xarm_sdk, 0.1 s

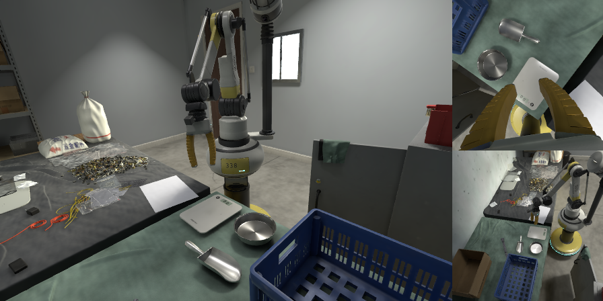R 465 -111 244, 22 6 -97, 0 -100 -6, 48. Camera 1204 13 565, -94 -5 -34, -3 100 -6
arm.set_servo_cartesian([465.5, -111.3, 244.0, -176.5, -12.5, -1.0])
arm.set_gripper_position(371)

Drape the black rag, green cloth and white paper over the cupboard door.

arm.set_servo_cartesian([449.0, -159.9, 228.8, -177.6, -8.8, -9.9])
arm.set_gripper_position(368)
